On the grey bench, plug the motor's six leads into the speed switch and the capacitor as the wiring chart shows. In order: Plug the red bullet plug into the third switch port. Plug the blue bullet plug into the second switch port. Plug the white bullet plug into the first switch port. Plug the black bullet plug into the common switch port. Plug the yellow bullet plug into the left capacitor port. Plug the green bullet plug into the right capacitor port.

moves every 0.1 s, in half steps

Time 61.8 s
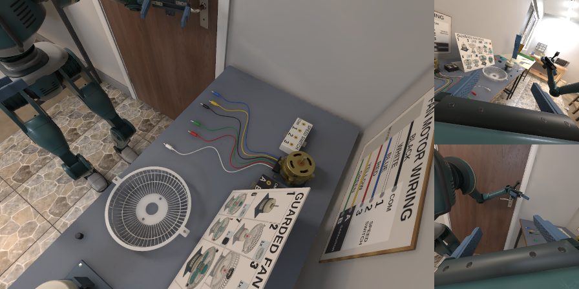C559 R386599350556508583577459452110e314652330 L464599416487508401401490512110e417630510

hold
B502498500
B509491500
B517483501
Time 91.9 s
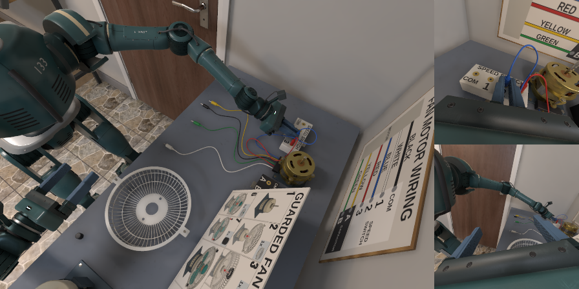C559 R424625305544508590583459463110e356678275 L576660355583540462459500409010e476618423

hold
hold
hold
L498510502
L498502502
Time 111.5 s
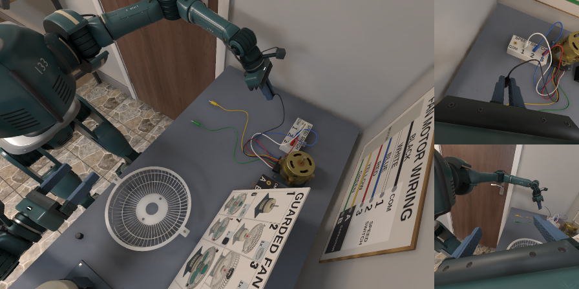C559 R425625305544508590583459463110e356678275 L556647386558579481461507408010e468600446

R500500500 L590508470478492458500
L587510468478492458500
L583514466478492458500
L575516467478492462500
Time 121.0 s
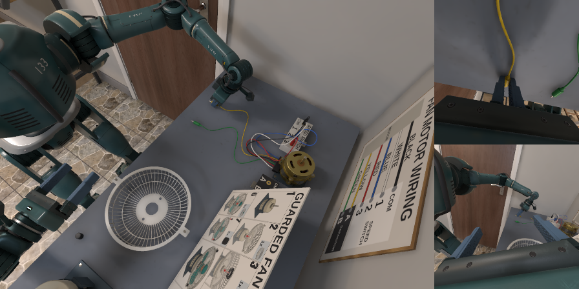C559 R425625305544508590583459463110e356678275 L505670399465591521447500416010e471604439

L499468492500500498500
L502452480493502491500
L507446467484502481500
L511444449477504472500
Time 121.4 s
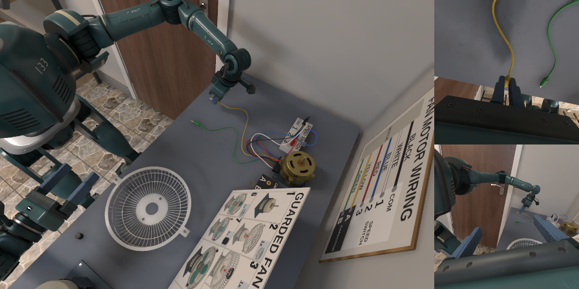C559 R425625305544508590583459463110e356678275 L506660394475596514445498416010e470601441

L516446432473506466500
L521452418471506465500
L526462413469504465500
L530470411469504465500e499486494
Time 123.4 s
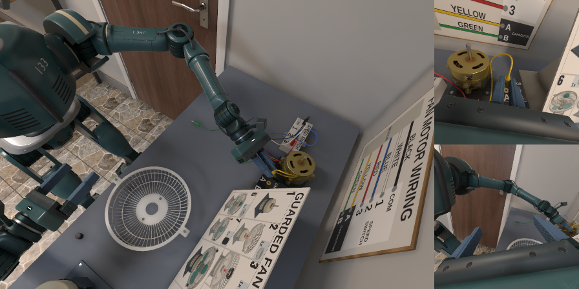C559 R425625305544508590583459463110e356678275 L548653315563542434428500431010e476614415

hold
hold
hold
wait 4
L495506494498500498500
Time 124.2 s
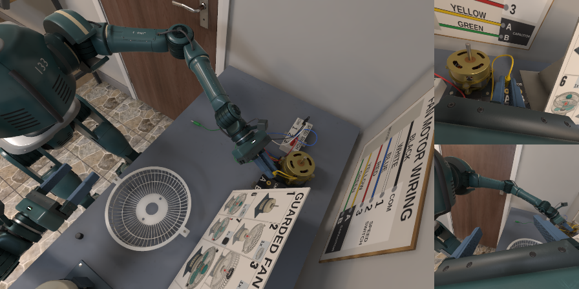C559 R425625305544508590583459463110e356678275 L548653315563542435428500431010e476614414

L491510489
L493514489498500498500
L497514494e501508492
L500514498
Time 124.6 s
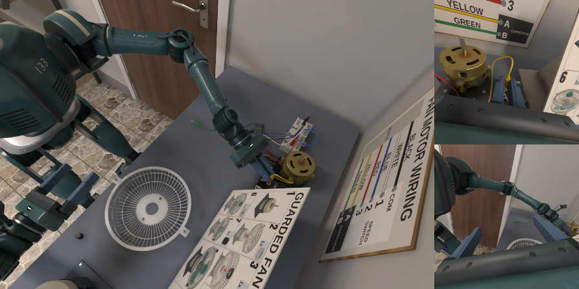C559 R425625305544508590583459463110e356678275 L547656313563541434428500431010e476618414

L500512500
L500514500
L500512500
hold
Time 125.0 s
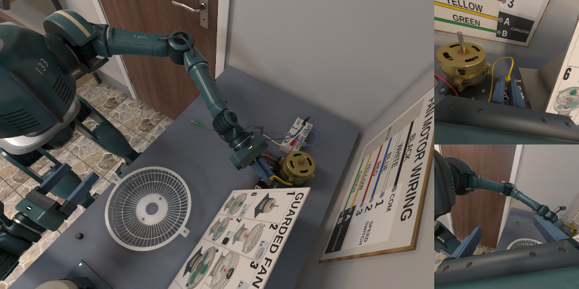C559 R424625305544508590583459463110e356678275 L547658313563540434428500431010e476619413

L500506502
hold
hold
L500514502
L500522502
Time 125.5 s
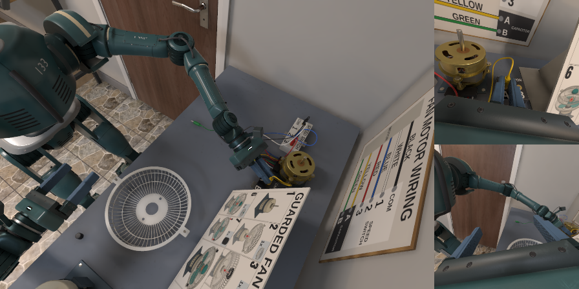C559 R424625305544508590583459463110e356678275 L547659313564540434428500431010e476620413

L500528502
L500530502
L500528502
L500522502
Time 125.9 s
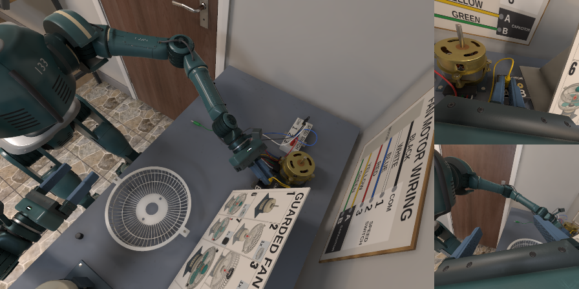C559 R424625306544508590583459463110e356678275 L547661313564538433428500431010e476623413

hold
hold
L500512502
L500504502
L500500502
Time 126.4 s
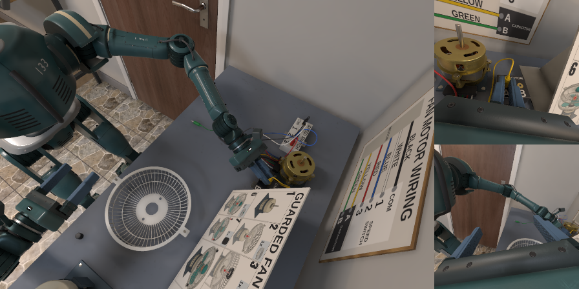C559 R425625305544508590583459463110e356678275 L547661313564540434428500431010e476622413

L500498502
L500496502
hold
hold
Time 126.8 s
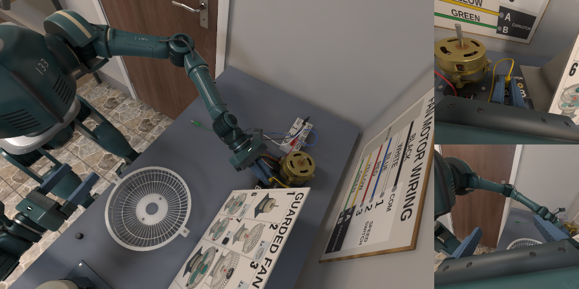C559 R425625305544508590583459463110e356678275 L547661313563541434428500431010e476621413

L500496502500500500514
L500496502500500500510
hold
hold
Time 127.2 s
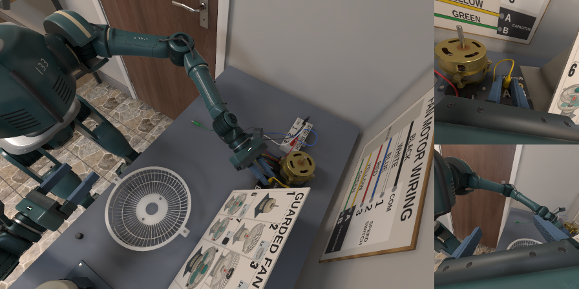C559 R425625306544508590583459463110e356678275 L547660313563541434428500431020e476621413

L495496507
L484488518
L472484529502500504500e499480538
L467484535507498511500e498460542
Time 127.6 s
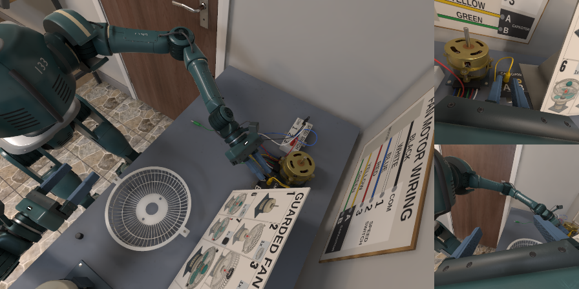C559 R425625306544508590583459463110e356678275 L543658318563543435428499430020e476619418

Re500500498 L462482542516496519500e497442534
L456486548525496528500
L455484552527494536500
L451486553530494537500
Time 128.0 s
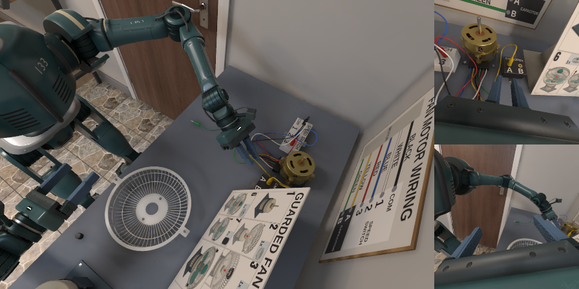C559 R425625306544508590583459463110e356678275 L534654329554565447432496427020e475606425

L451486555530496537505
L451486557530496537500
L449488557530494537500
L447488557530494537500e494470501
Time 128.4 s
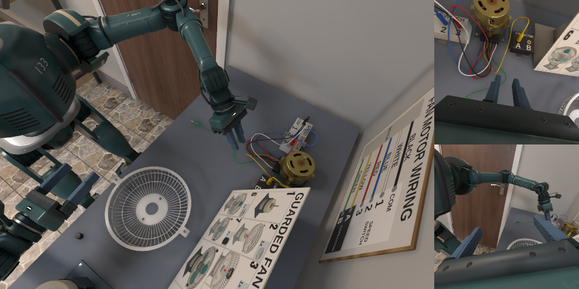C559 R425625305544508590583459463110e356678275 L523651341535587465437494423025e473599429

L447488557530496537500e494472499
L447490559530496537500
L447494561530494537500
L447498561530494537500
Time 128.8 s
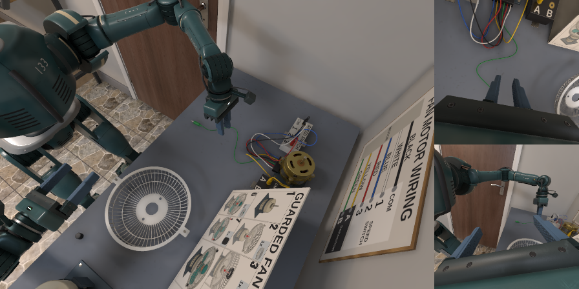C559 R425625305544508590583459463110e356678275 L511649354510598486442494419025e472594429

L447502559530494537500
L447508557531494537500
L445514555531494537500
L445522553530494537500
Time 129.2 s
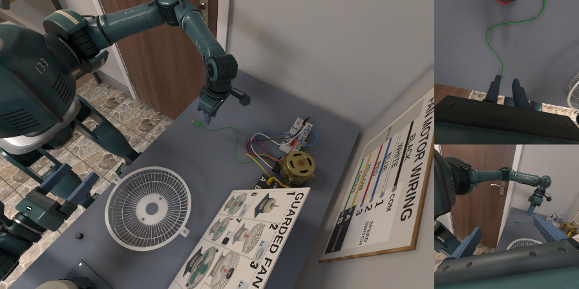C559 R425625305544508590583459463110e356678275 L499651366483598507447497415025e472594428

L450526545527494536500
L457528536525494530500e505510488
L466530525518496520500e503508492
L474530518509498511500
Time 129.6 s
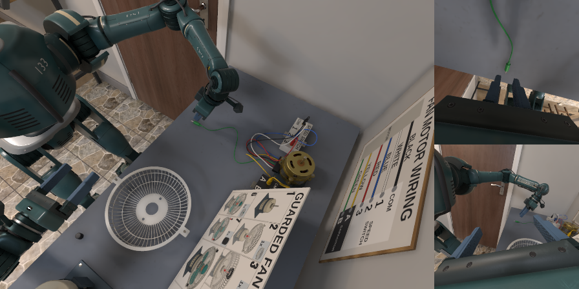C559 R425625305544508590583459463110e356678275 L490657373464591521450500413025e473597427

L483524512502500504500
L492510505
hold
L500500500
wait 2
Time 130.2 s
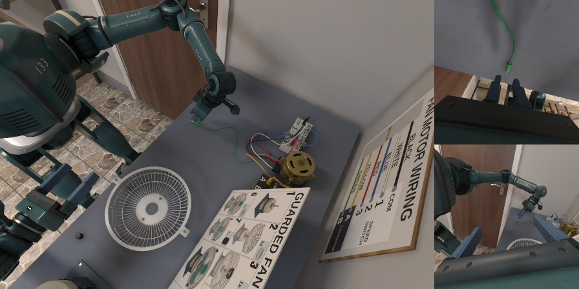C559 R425625305544508590583459463110e356678275 L489660374463591521450500413025e473598428

L500512500
L500526500500502500500
L500538500
L498540500
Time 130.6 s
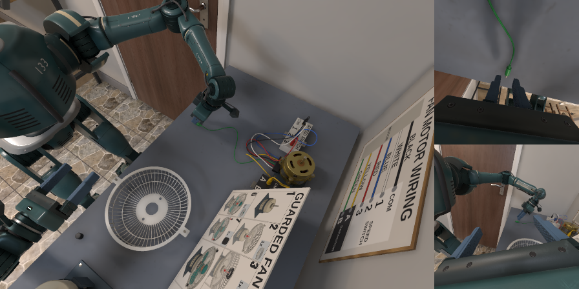C559 R425625305544508590583459463110e356678275 L489664374464591521449500414025e474600428

L498534500500500502500
L500526500
L502516498
L500510498
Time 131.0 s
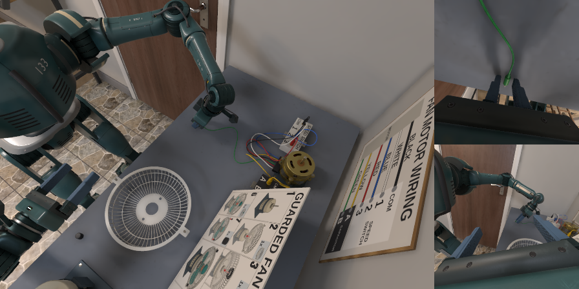C559 R425625305544508590583459463110e356678275 L488670374463590522449500414025e474603427

L500504500
hold
hold
L500502500500500500475
hold
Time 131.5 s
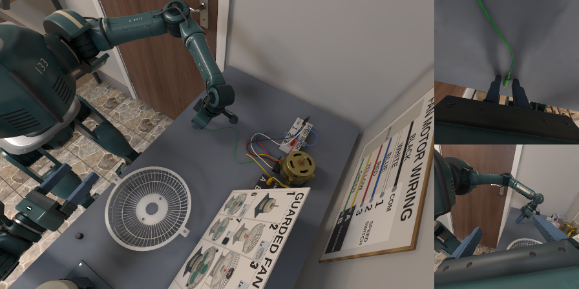C559 R425625305544508590583459463110e356678275 L489671375463590522449500414020e474603427

hold
hold
hold
hold
L500492500
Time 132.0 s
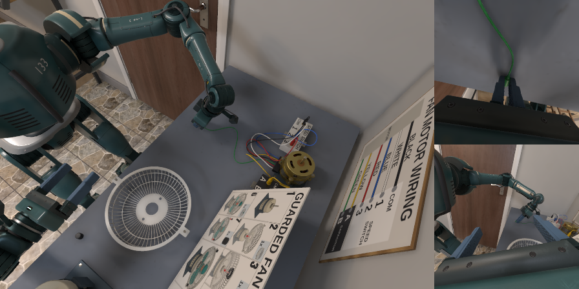C559 R425625306544508590583459463110e356678275 L488671374463590522449500414010e474603427

L500476498
L503460492495502494500
L509452483488504483500
L517448468480504474500
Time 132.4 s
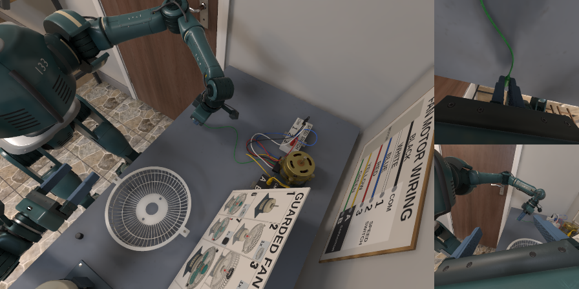C559 R425625305544508590583459463110e356678275 L489663372468593518448499415010e473600428

L526444455473504468500
L535448443473506464500e491470509
L540454434473506464500e494474499
L544464430471506465500e497484494
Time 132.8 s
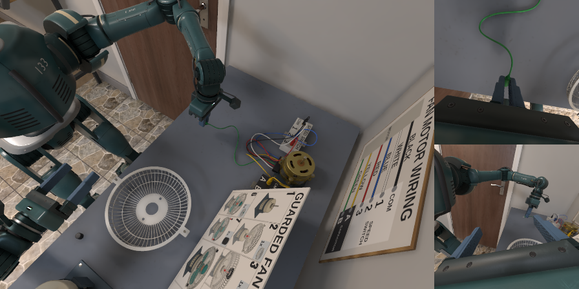C559 R425625305544508590583459463110e356678275 L497652360494600500444496417010e472594430

L548472427471506465500
L551478425470506463500
L553486425470506463500
L556492427469506465500
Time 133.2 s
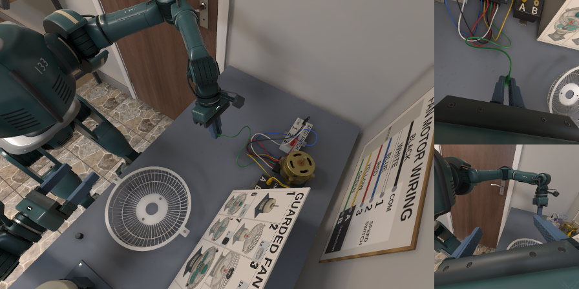C559 R425625305544508590583459463110e356678275 L508648344520595478439495421010e472593428

L558496428469506465500
L560498430470504463500
L560502430470504463500e506514481
L562506432470506463500
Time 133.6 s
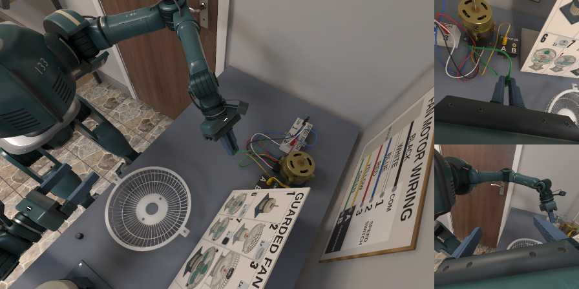C559 R425625306544508590583459463110e356678275 L521647329543580457434495425010e474596424

L563510438470506463500
L561514442471506465500
L559516446471504466500
L554516453475504470500
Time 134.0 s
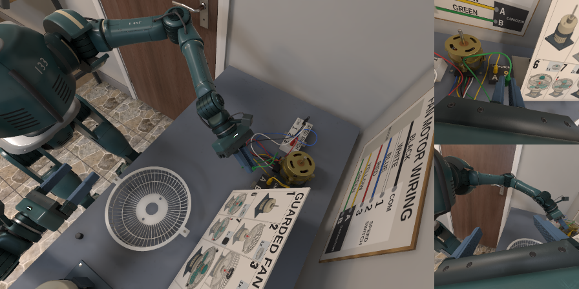C559 R425625306544508590583459463110e356678275 L534649316559555440430498429010e476605418

L547518462482504478500
L541520470489502487500
L534520479e499518464
L523514486e499504472
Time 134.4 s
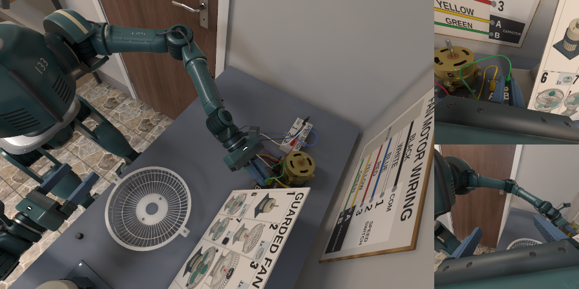C559 R425625305544508590583459463110e356678275 L543653309562543435428500431010e476613411

Le501502486
hold
hold
L500502500
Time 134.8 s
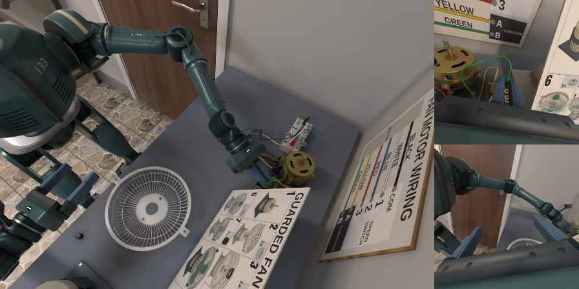C559 R425625305544508590583459463110e356678275 L544653308563543435428500431010e476613409

hold
L500500500500500498500
hold
hold
hold
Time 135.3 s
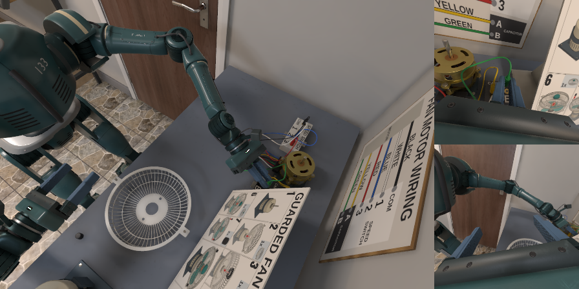C559 R425625305544508590583459463110e356678275 L544654308563542435428500431010e476614409

L495504494500500502500
L491510489
L491514489502500502500
L495514494
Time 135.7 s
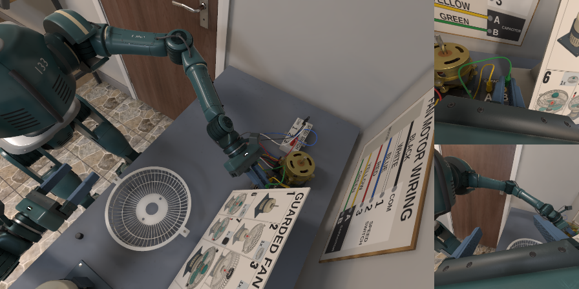C559 R425625305544508590583459463110e356678275 L542656306562543435428500431010e476614408

L500512500
L500512500
L500512500
L500512500
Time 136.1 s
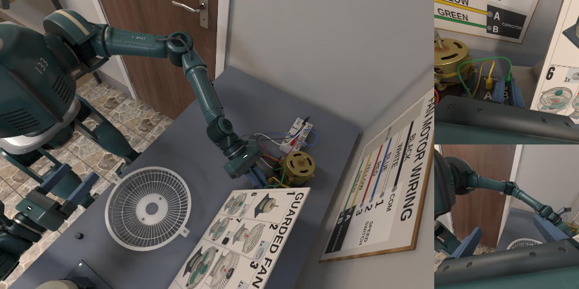C559 R425625305544508590583459463110e356678275 L542658306562543435428500431010e476616407

hold
hold
hold
L500514500
L500522500
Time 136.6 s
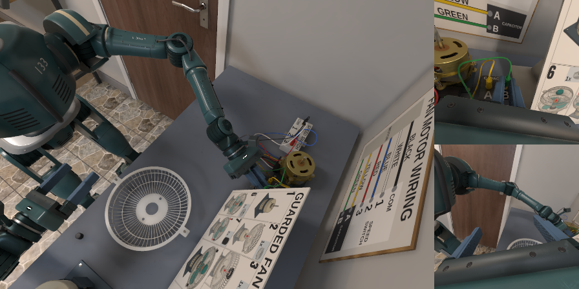C559 R424625306544508590583459463110e356678275 L542659306562543435428500431010e476617407

L500526500
L500528502
L502528502e499504494
hold
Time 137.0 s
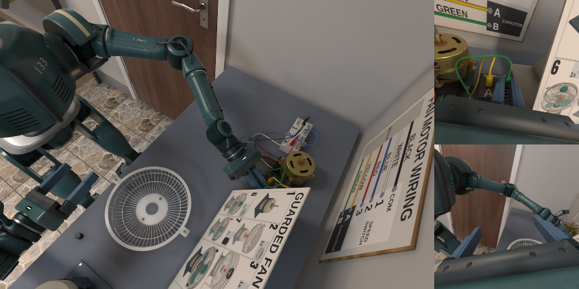C559 R424625306544508590583459463110e356678275 L542661306563542434428500431010e476619407

hold
hold
hold
L500512500
L500504500
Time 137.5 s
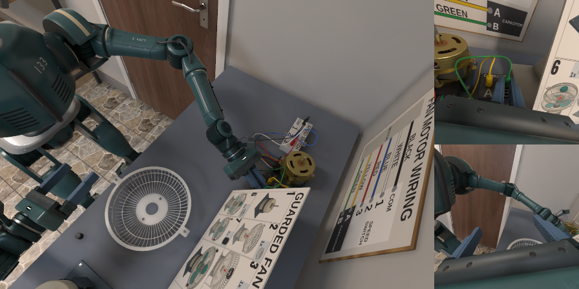C559 R424625306544508590583459463110e355678275 L542661306563542435428500431010e476619407

L500500500
L500496500
hold
hold
hold
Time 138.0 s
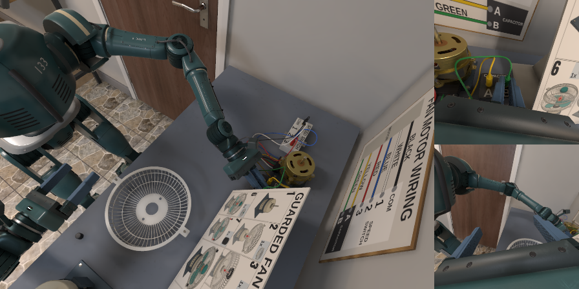C559 R425625305544508590583459463110e356678275 L542661306562544435428500431010e476618407

L500496502498500500514
L500496502498500500510
hold
L500502500
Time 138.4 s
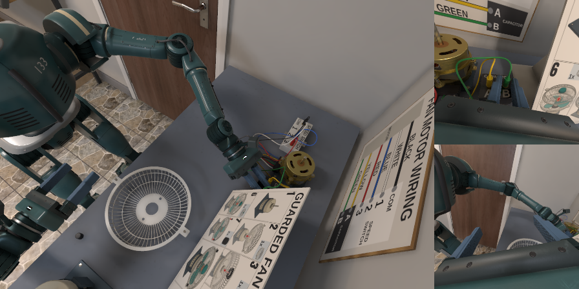C559 R425625305544508590583459463110e356678275 L542660306562543435428499431020e476617407

L496498504
L487490513
L476482526
L463474537
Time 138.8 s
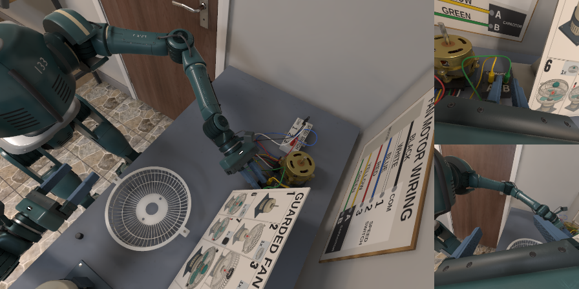C559 R425625305544508590583459463110e356678275 L538657310562543435428499431020e476617412

Re500502500 L456466546504500504500e499466558
L452464551513500511500e495438553
L450464551520500518500
L448466551524500522500
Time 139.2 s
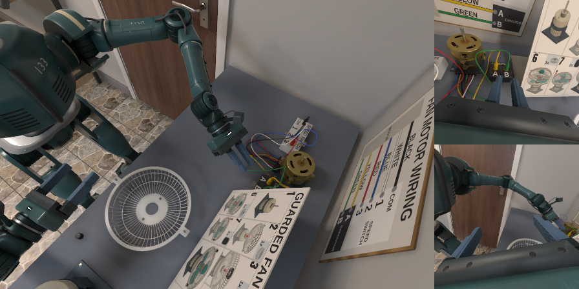C559 R425625305544508590583459463110e356678275 L528649321558555440428500430020e475607424

L448464551526500524540
L450462551526502526500
L450460551526502526500
L452456549528500526500
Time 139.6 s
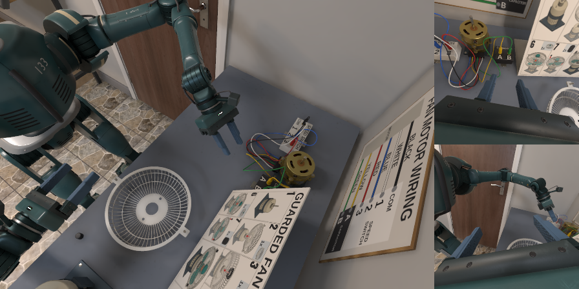C559 R425625306544508590583459463110e356678275 L517641332546575452428500430047e472596430

L456456544526500524500
L463460537522502522500e488466503
L470468529518502518500
L478474520513500513500
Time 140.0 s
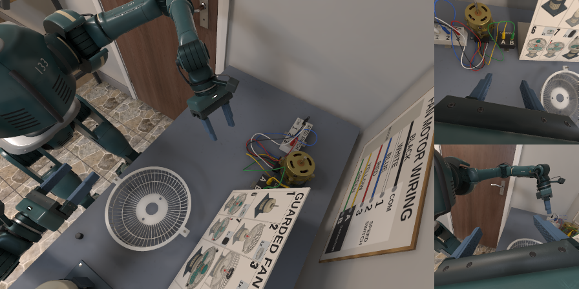C559 R425625306544508590583459463110e356678275 L510633340535587464428500431060e470589431

L487484511509500507500
hold
L500498502
L500500500
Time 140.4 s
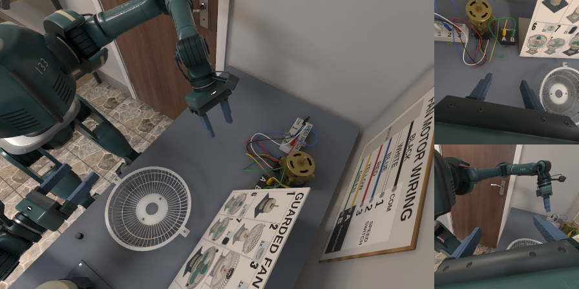C559 R425625305544508590583459463110e356678275 L509631341533588466428500431060e470588431

L500500500
hold
hold
hold
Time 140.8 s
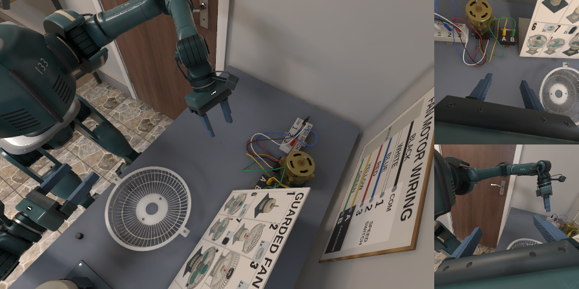C559 R425625305544508590583459463110e356678275 L509631341533588466428500431060e470588431

hold
hold
hold
hold
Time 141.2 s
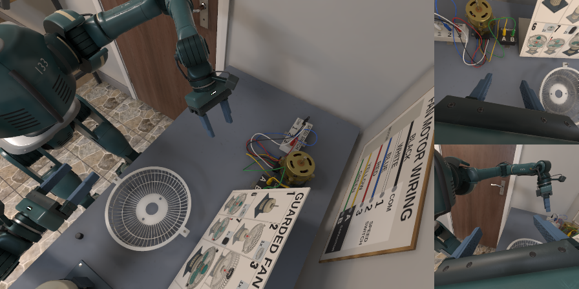C559 R425625305544508590583459463110e356678275 L509631341533588466428500431060e470588431

done
